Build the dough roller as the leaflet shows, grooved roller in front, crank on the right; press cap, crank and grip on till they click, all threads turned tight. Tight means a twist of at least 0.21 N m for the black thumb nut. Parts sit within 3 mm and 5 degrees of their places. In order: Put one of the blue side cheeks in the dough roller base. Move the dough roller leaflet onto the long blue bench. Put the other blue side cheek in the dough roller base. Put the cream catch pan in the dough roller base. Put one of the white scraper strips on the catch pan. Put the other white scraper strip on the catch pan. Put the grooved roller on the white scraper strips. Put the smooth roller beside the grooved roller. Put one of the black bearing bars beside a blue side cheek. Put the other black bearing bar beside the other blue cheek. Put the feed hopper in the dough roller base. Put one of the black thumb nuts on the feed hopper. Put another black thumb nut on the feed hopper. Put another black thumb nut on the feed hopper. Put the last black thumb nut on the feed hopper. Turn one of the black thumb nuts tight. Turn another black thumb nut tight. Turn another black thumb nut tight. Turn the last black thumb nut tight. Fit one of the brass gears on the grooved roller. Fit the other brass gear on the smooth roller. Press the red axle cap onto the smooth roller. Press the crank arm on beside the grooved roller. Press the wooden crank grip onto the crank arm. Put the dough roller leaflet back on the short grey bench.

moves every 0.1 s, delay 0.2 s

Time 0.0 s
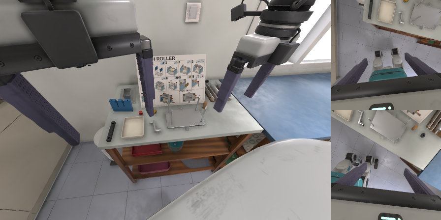C544 R550556312500600500588500547128e616501278 L474544280500600500588500548128e409496246 E472545

hold
R500497500 L500497500
R500490500e500491500 L500490500e500491500
R500483500e500482500 L500482500e500482500
R500479500e500479500 L500479500e500479500
R500481500e500481500 L500482500e500481500
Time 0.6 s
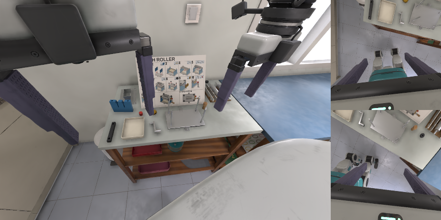C544 R550556312500600500588500547128e616500278 L474543280500600500588500548128e409495246 E472545

R500487500e501486501 L500487500e499485500
Re501494501
L500500500
hold
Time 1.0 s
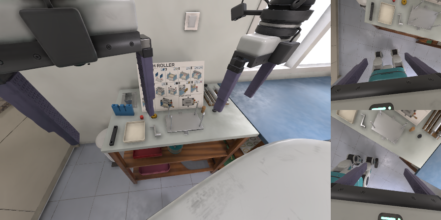C544 R550557312500600500588500547128e616501278 L474544280500600500588500548128e409496247 E472545

hold
hold
B500500499
B500500495
B500500487
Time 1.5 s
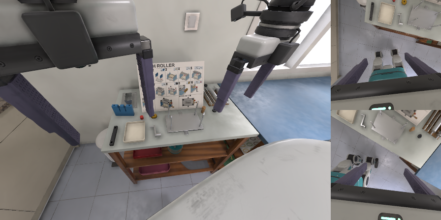C544 R550556312500600500588500547128e616501278 L474544280500600500588500548128e409496246 E472545

B500500479
R501500500 B500500471
B500500463
L501500500 B500500456
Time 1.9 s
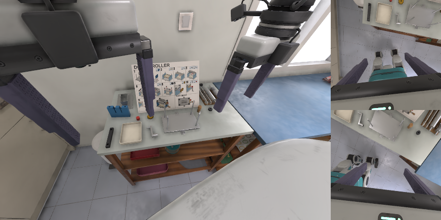C544 R550556312500600500588500547128e616501278 L474544280500600500588500548128e409496246 E472545

B500500450
R501500499 B500500444
B500500438
B500500433
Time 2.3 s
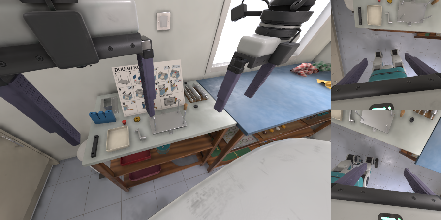C544 R550556312500600500588500547128e617501278 L474544280500600500588500548128e409496246 E472545

B500500429
B500500426
B500500423
B500500421
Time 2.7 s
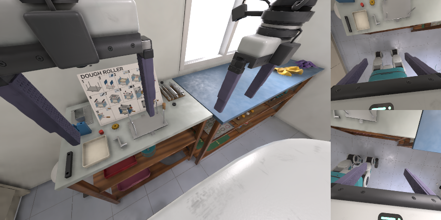C544 R550556312500600500588500547128e617502278 L474544280500600500588500548128e409496247 E472545

B500500420
B500500420
B500500420
B500500422
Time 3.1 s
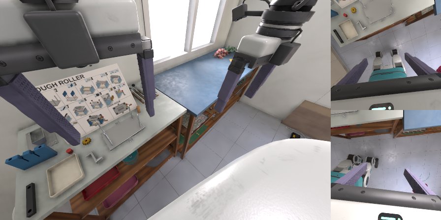C544 R550556312500600500588500547128e617502278 L474544280500600500588500548128e409496247 E472545

B500500424
L500500500 B500500427
B500500430
B500500435
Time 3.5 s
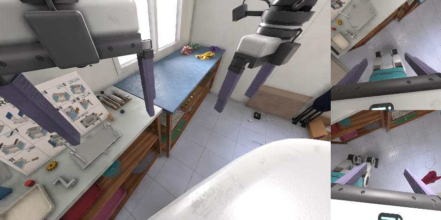C544 R550556312500600500588500547128e617502278 L474544280500600500588500548128e409496247 E472545

B500500440
B500500446
B500500453
B500500459
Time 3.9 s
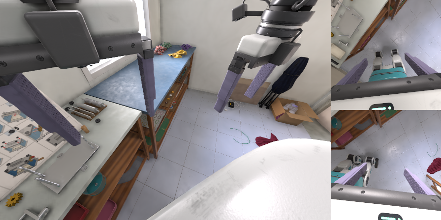C544 R550556312500600500588500547128e617502278 L474544280500600500588500548128e409496247 E472545

B500500466
R499500500 B500500474
L499500500 B500500482
R499500501 B500500490
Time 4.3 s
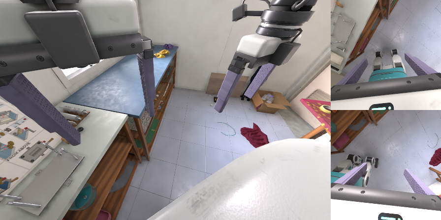C544 R550556312500600500588500547128e616501278 L474544280500600500588500548128e409496247 E472545

B501500499
B505500509
B511500521
B517501534
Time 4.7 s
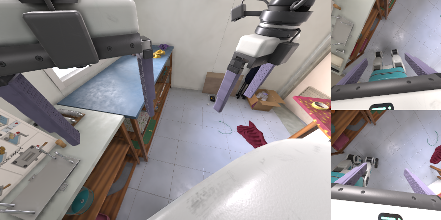C544 R550556312500600500588500547128e616501278 L474544280500600500588500548128e409496247 E472545

R498500501 L498500501 B523501545
L498500500 B528501555
B532502563
B534502568
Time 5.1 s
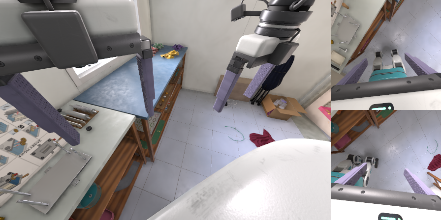C544 R550556312500600500588500547128e616501278 L473544280500600500588500548128e409496247 E472545

B536502572
R499500500 B537503574
B537503573
B536502571
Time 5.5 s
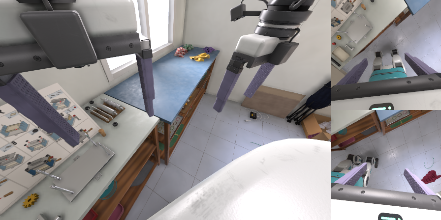C544 R550556312500600500588500547128e616500278 L473544280500600500588500548128e409496246 E472545

L500500499 B533502566
B530502559
B526501551
B520501541
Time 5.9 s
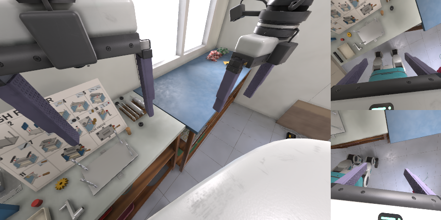C544 R550556312500600500588500547128e616500278 L474544280500600500588500548128e409496246 E472545

R502500499 B514501529
B509500517
hold
hold
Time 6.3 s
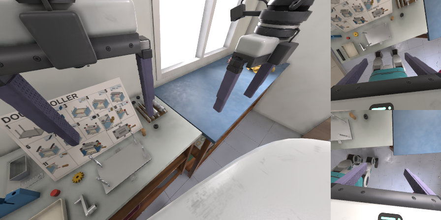C544 R550556312500600500588500547128e616501278 L474544280500600500588500548128e409496246 E472545

L501500500
hold
L500500501
hold
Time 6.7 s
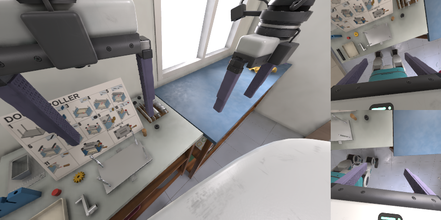C544 R550556312500600500588500547128e616501278 L474544280500600500588500548128e409496247 E472545

hold
hold
E512500
E538501
E569503
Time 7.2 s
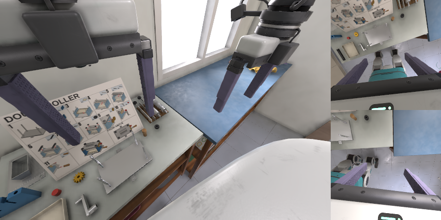C544 R550556312500600500588500547128e616501278 L474544280500600500588500548128e409496247 E472545

E590504
E591504
E571503
hold
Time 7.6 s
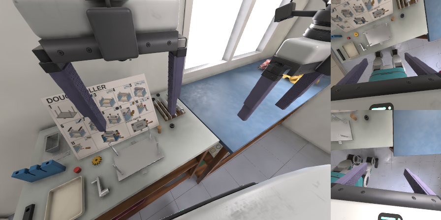C545 R573556293500600500598500520128e626501242 L490544285500600500598500520128e419495272 E489545

hold
hold
hold
hold
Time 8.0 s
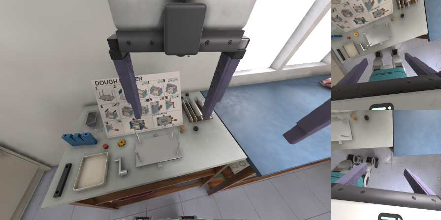C546 R584556278500600500600500501128e627500217 L502544285500600500600500501128e429495286 E500546

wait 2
L496501505500495500500
L492502512501488499500
L485503524502477498500
L478505533502467498500
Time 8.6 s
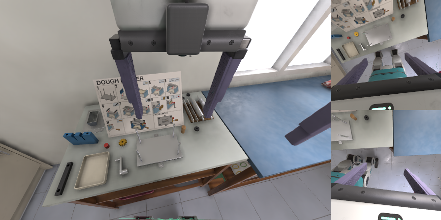C546 R584556278500600500600500500128e627500217 L501544287500600500600500507128e427495286 E500546

L474506539502461497500
L472506542502458497500e475501493
L472505542502458496500e477500492
L472505542503458496500
